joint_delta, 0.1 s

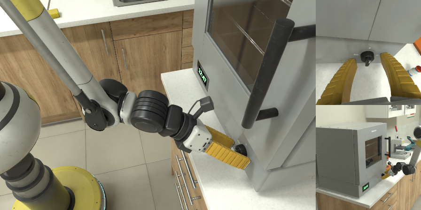R joints 72 56 160 14 37 -45, 293 -692 930, 38 -72 -58, -66 -65 38, 61. Torso joints 199. Camera -73 -712 1465, 56 39 -73, 53 -84 -4

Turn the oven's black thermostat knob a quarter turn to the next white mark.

R500506498499500500499
